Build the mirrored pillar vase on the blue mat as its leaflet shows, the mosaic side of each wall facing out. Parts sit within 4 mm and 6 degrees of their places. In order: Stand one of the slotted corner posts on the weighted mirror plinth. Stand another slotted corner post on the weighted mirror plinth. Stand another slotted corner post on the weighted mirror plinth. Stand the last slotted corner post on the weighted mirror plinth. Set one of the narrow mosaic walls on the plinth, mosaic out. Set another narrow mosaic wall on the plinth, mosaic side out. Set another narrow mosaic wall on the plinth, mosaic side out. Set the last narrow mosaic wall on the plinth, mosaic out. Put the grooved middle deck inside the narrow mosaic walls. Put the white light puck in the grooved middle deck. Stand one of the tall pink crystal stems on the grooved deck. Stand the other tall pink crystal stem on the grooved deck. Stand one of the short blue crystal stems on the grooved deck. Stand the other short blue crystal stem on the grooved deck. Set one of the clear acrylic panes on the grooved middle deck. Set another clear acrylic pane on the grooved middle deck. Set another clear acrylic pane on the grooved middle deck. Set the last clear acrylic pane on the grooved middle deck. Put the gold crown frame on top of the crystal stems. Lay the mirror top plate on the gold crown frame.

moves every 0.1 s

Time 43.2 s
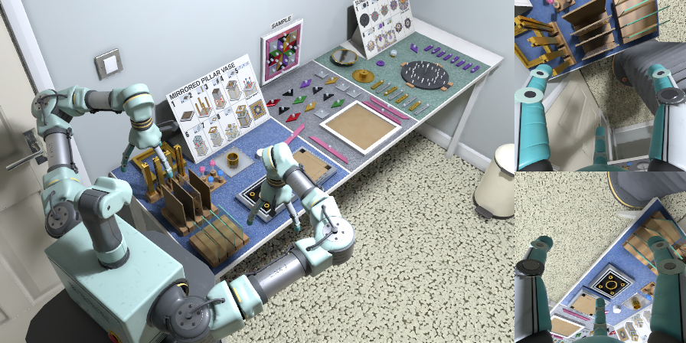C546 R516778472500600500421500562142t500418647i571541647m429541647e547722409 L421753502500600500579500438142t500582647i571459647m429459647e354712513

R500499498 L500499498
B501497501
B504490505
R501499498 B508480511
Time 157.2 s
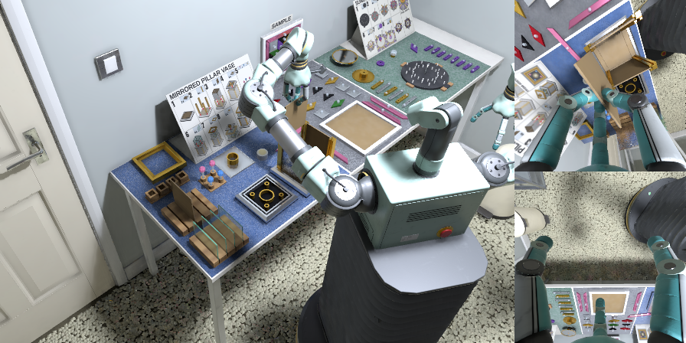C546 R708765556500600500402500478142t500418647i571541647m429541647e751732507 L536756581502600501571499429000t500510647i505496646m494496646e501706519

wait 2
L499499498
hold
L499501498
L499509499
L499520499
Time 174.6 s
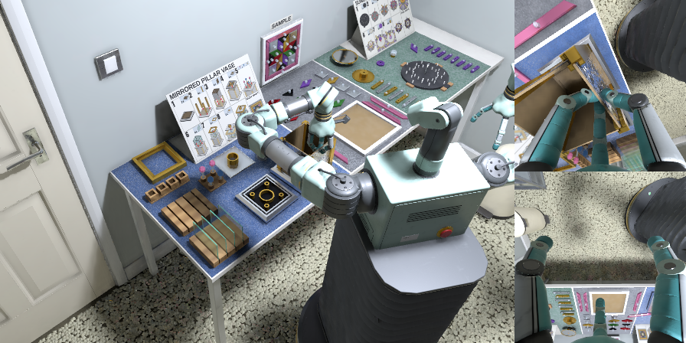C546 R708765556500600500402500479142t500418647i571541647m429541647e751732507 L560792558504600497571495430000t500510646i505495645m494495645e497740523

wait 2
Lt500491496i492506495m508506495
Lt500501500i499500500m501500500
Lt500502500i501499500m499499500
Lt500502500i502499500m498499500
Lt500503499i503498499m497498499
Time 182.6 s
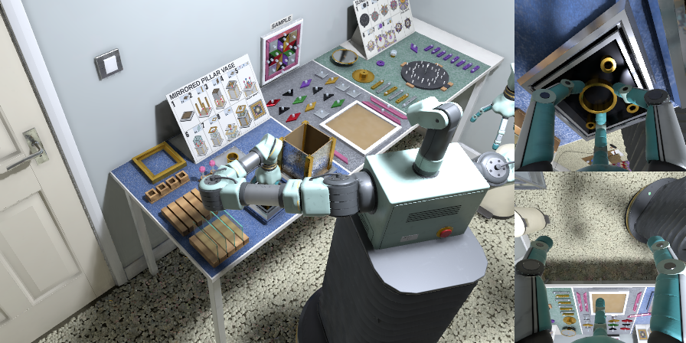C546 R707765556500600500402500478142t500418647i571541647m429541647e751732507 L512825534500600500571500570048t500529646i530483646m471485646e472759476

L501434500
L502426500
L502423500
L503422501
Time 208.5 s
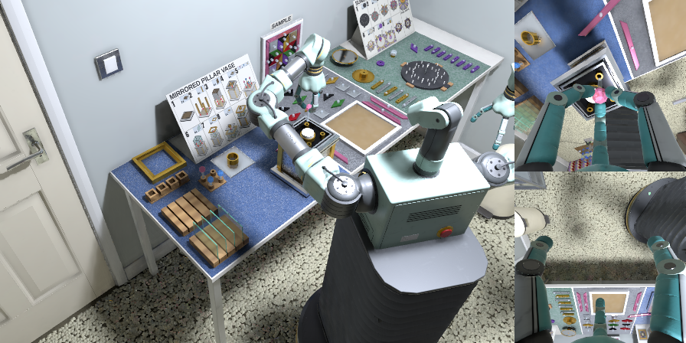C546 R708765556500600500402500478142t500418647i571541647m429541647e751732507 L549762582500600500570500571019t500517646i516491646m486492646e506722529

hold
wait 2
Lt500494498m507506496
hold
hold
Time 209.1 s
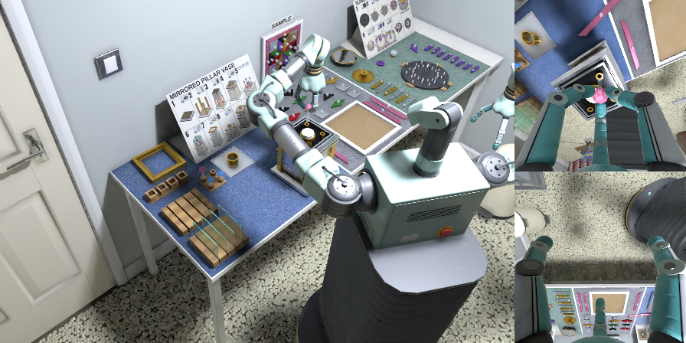C546 R708765556500600500402500478142t500418647i571541647m429541647e751732507 L548762582500600500570500571019t500517647i516491646m485492646e506722529

L498504499500499500500
L497509500499499500500
L497514500
L498516500
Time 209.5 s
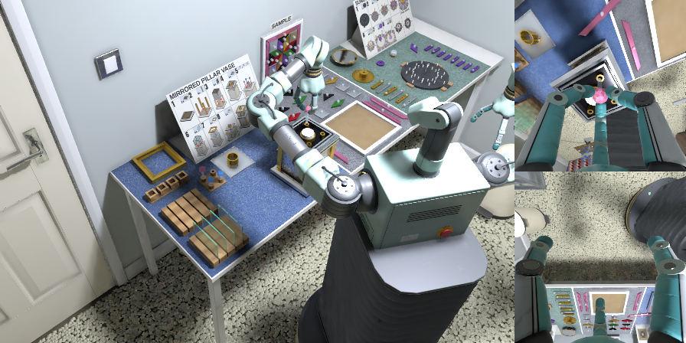C546 R708765556500600500402500478142t500418647i571541647m429541647e751732507 L548765583500600500569500572019t500517647i516491646m485492646e506724529

L499517500
L499518499
L499514499
hold
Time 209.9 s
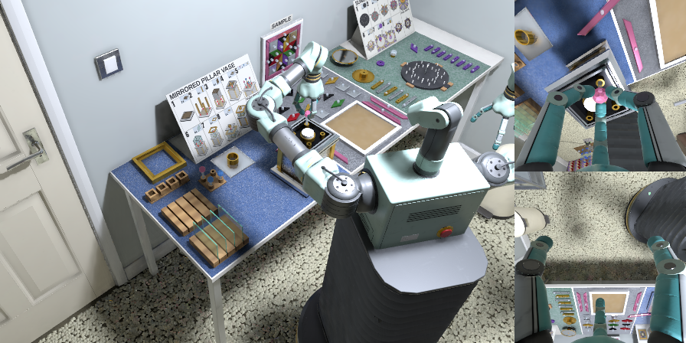C546 R708765556500600500402500478142t500418647i571541647m429541647e751732507 L548770583500600499569500572019t500517647i516491646m485492646e505727529

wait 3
Lt500495498i495503498m506504497
Lt500498499i498501499m502501499
Lt500501500i501500500m499500500
Lt500502500i502499500m498499500
Lt500503500i503498500m497499500
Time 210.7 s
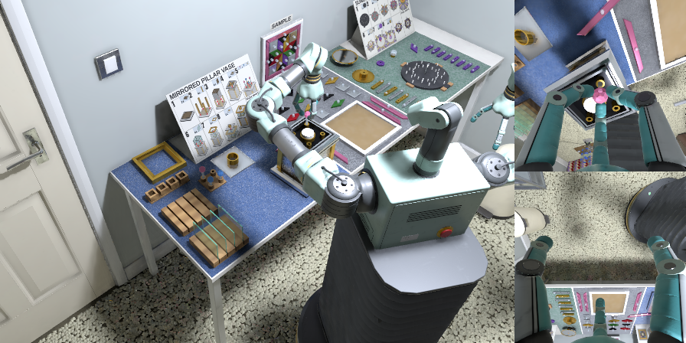C546 R708765556500600500402500479142t500418647i571541647m429541647e751732507 L548771583500600499569500572022t500519647i517490646m484491647e505728529

Lt500504500i504498500m496498500
Lt500506500i504497500m495497500
Li503498500m496497500
hold
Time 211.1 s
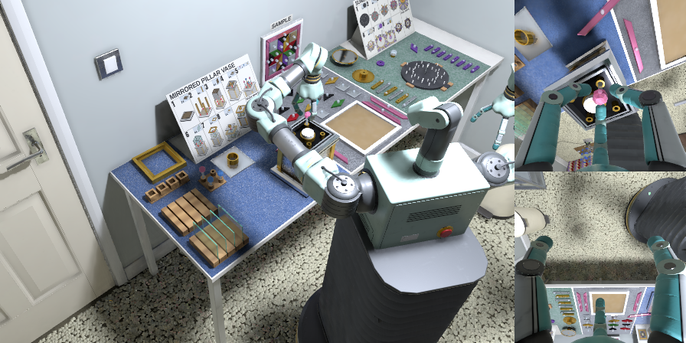C546 R708765556500600500402500478142t500418647i571541647m429541647e751732507 L548771583500600499569500572033t500525647i521488646m479489647e505728529

hold
L499497498
L498487498
L494476497
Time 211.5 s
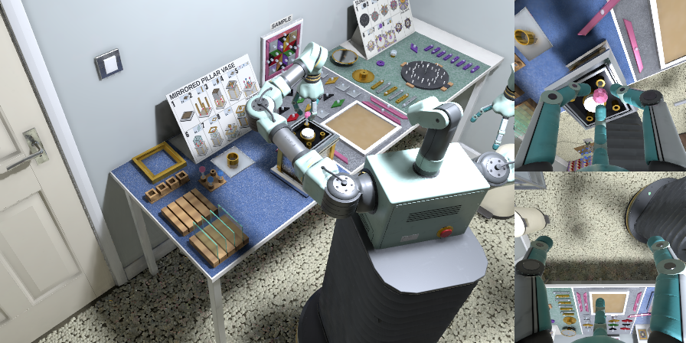C546 R708765556500600500402500478142t500418647i571541647m429541647e751732507 L548769583500600499569500572034t500525647i522488647m478488647e505727529

L477473493
L457478487e478487481
L439490482500501500500
L429502480
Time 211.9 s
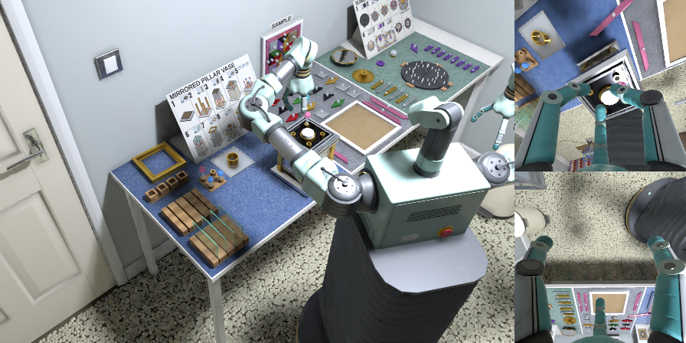C546 R708765556500600500402500479142t500418647i571541647m429541647e751732507 L536763579500600500570500572034t500525647i522488647m478488647e500723524

L427515479
L428524480500501500500
L430531480500501500500
L431534481500502500500
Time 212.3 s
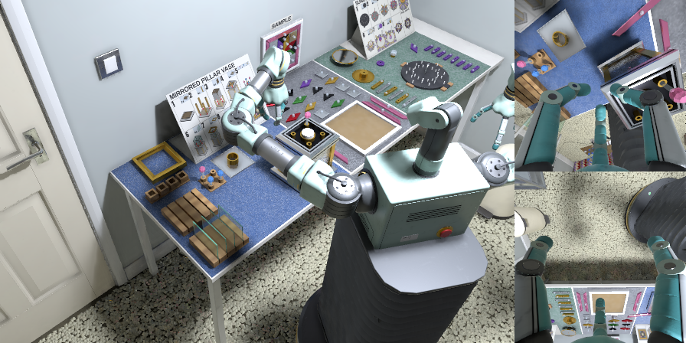C546 R708765556500600500402500478142t500418647i571541647m429541647e751732507 L514770574500600500570500571034t500525647i522488647m478488647e488726512

L431536481
L431537481e476525466
L432537481501501501500e479524468
L432538481
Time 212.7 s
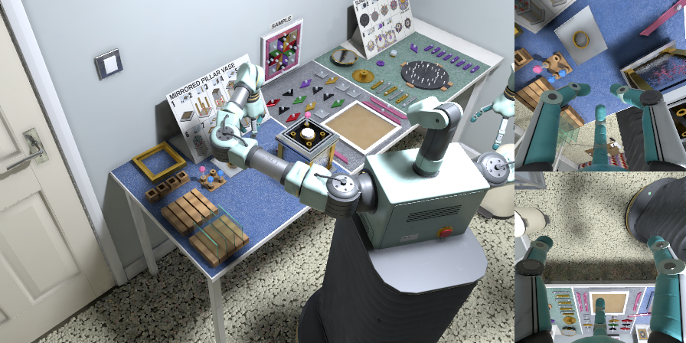C546 R708765556500600500402500478142t500418647i571541647m429541647e751732507 L494782568500600500572500570034t500525647i522488647m478488647e480733501

L432538481501501501500
L432538481
L433538480500502500500
L433537481
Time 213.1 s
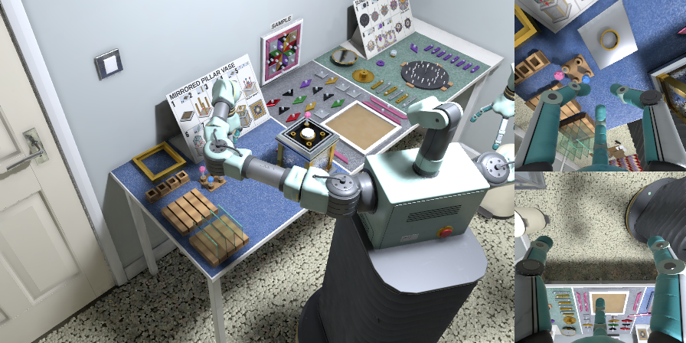C546 R707765556500600500402500478142t500418647i571541647m429541647e751732507 L473794563500600500572500569034t500525647i522488647m478488647e475738493

L434537481
L437535482501501501500
L446530484501501501500
L458523487
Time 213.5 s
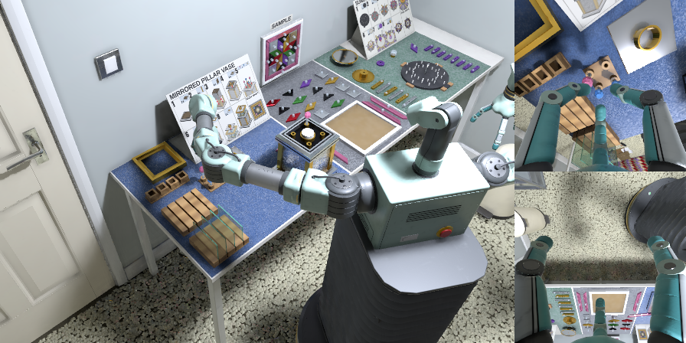C546 R707765556500600500402500478142t500418647i571541647m429541647e751732507 L455804558500600500573500568034t500525647i522488647m478488647e474742490

L474514491
hold
L495502498
hold
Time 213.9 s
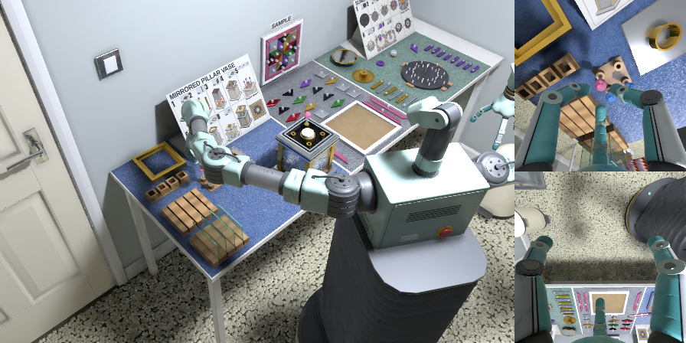C546 R707765556500600500402500478142t500418647i571541647m429541647e751732507 L450807557500600500573500568034t500525647i522488647m478488647e474744490

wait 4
L501498499
L502498500
L503498500
hold
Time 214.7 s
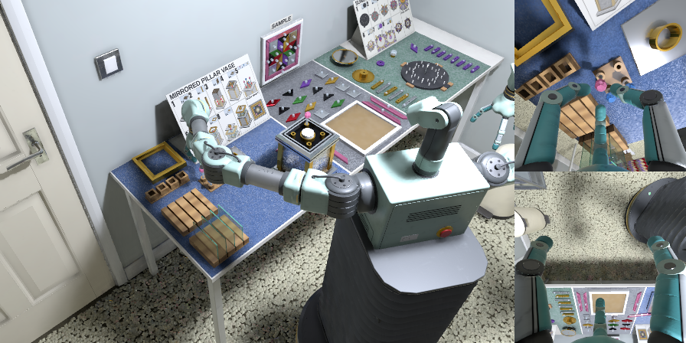C546 R707765556500600500402500478142t500418647i571541647m429541647e751732507 L450807557500600500573500568034t500525647i522488647m478488647e474744490

hold
hold
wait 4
L500509497
L500520496
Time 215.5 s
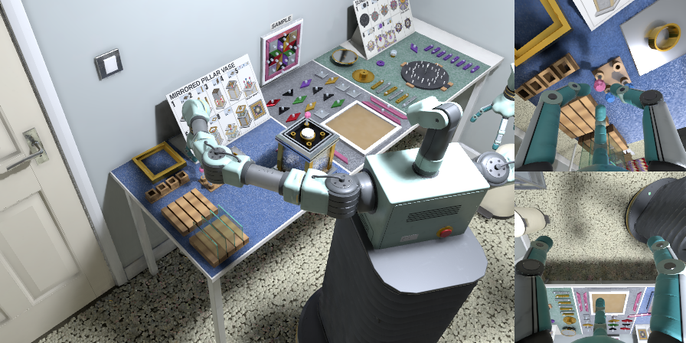C546 R707765556500600500402500478142t500418647i571541647m429541647e751732507 L450808557500600501573500568034t500525647i522488647m478488647e474744490

L500527496
L500527497
L500519499
hold
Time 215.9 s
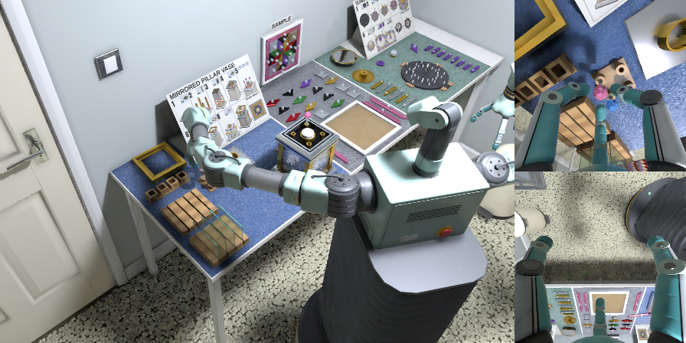C546 R707765556500600500402500478142t500418647i571541647m429541647e751732507 L450816556500600500573500568034t500525647i522488647m478488647e475748490

hold
hold
hold
Lt500495500i497502500m504502500
Lt500494500i496502500
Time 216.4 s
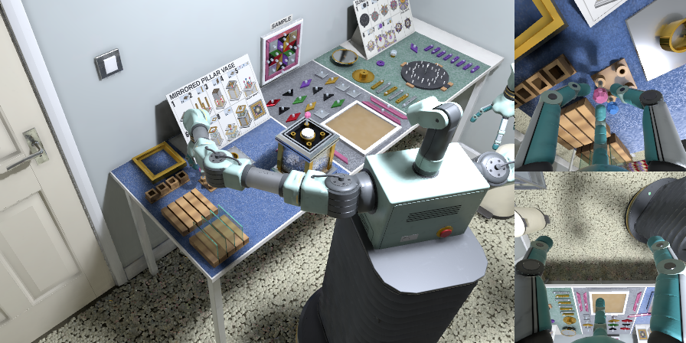C546 R707765556500600500402500478142t500418647i571541647m429541647e751732507 L450817556500600501573500568033t500525647i521488647m479488647e475749490

Lt500494500i496502500m505502500
Lt500494500i496502500m505502500
Lt500494500i496502500m504502500
Lt500494500i496502500m504503500
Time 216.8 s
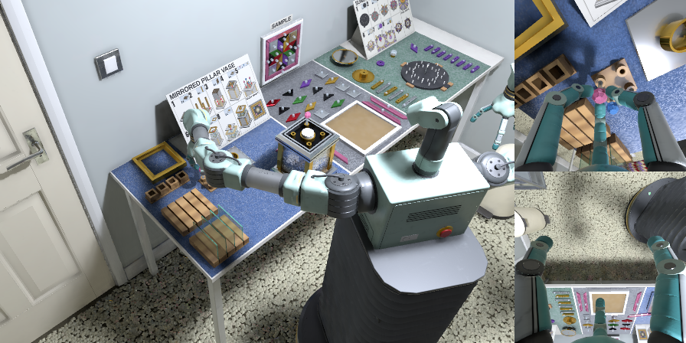C546 R707765556500600500402500478142t500418647i571541647m429541647e751732507 L450817556500600500573500568021t500517647i517490647m484490647e475749490

Lt500498499i499501499m502501499
Lt500496497i495504497m506504497
L501497499t500493496i491506495m509506495
L501487498
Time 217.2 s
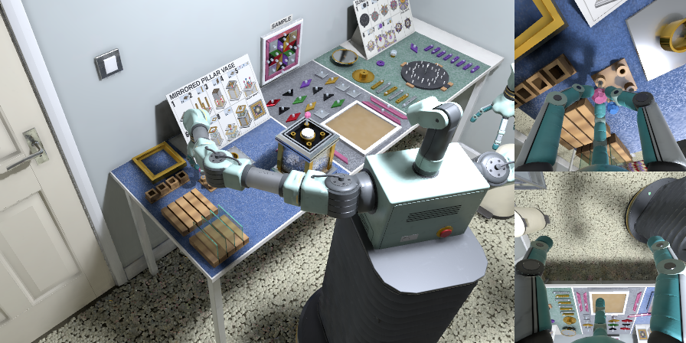C546 R707765556500600500402500478142t500418647i571541647m429541647e751732507 L450817556500600500573500568019t500516647i516491646m485491647e475749490

L502474498i492505496m508505496
L507458498
L516446499
L531444499
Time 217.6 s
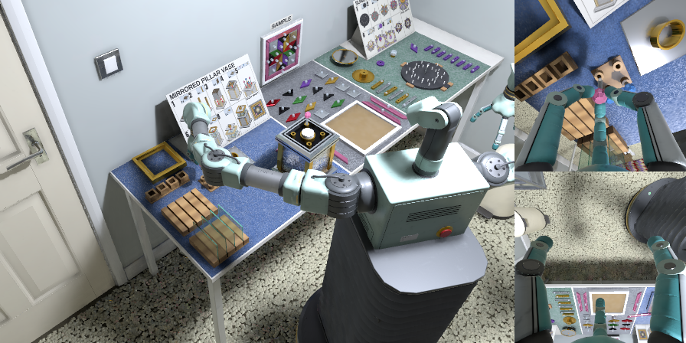C546 R707765556500600500402500478142t500418647i571541647m429541647e751732507 L452807556500600501574500568019t500516647i516491646m485491646e474744488

L545448498500499500500
L558455498
L564459497
L567461497
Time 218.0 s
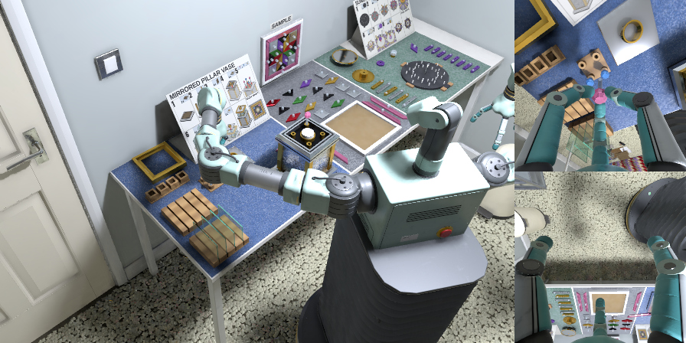C546 R707765556500600500402500478142t500418647i571541647m429541647e751732507 L466793556499600501573500568019t500516647i516491646m485491646e472738485

L567462497500499499500
L567462498
L567462498499498499500
L568462498
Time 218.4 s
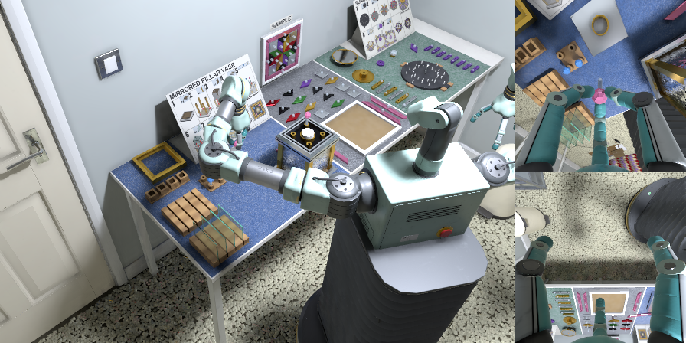C546 R707765556500600500402500478142t500418647i571541647m429541647e751732507 L487782556500600501572499569019t500516647i516491646m485491646e473734487

L567463497
L568463497500499500500e514487529
L567463497
L568465497500499500500
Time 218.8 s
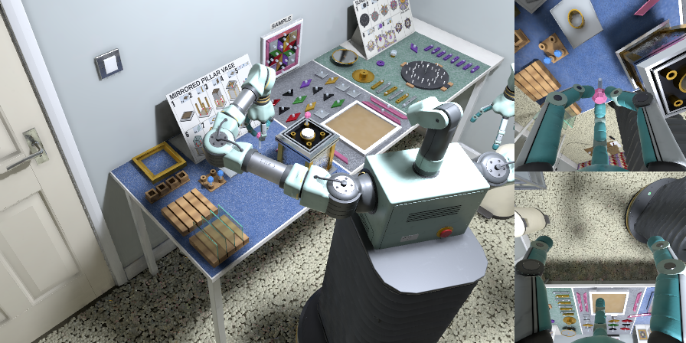C546 R708765556500600500402500478142t500418647i571541647m429541647e751732507 L507771556499600501571500570019t500516647i516491646m485491646e476729494

L569467498
L571473498
L572478498500499499500
L572484497
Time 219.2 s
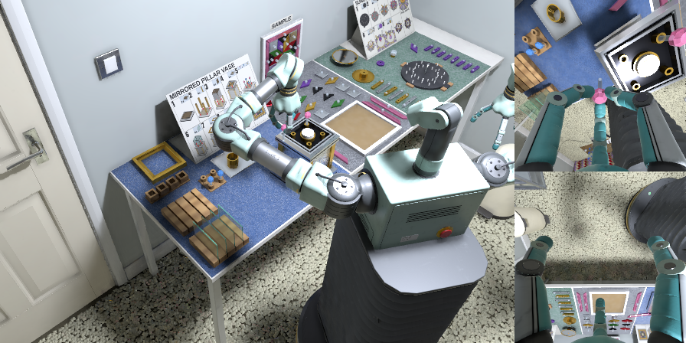C546 R708765556500600500402500479142t500418647i571541647m429541647e751732507 L528762556499600501571500571019t500516647i516491646m485491646e483725506

L568489497500499499500e535500544
L554498497
L537506498
L520508498
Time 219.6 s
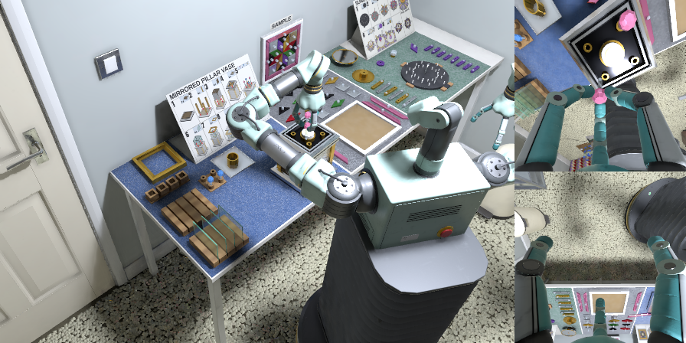C546 R708765556500600500402500478142t500418647i571541647m429541647e751732507 L547760555500600501570500571019t500516647i516491646m485491646e492725517

hold
hold
hold
hold
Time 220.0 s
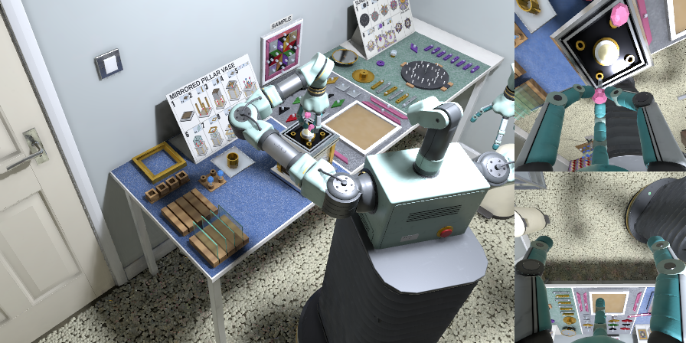C546 R708765556500600500402500478142t500418647i571541647m429541647e751732507 L549762555500600501570500571019t500516647i516491646m485491646e493727519

hold
hold
Li492504497m508506496
L498499499
L497499498
